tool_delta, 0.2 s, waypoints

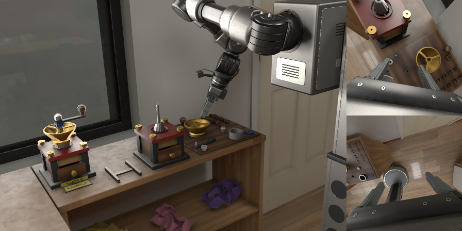R 531 306 1769, 0 100 0, 85 0 52, 110. L 98 519 1444, -44 90 7, 16 1 99, 76. Base. Camera 674, -2 35 94, 100 5 0

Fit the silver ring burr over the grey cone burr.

R500500500 L452527504497498506500 B500500500
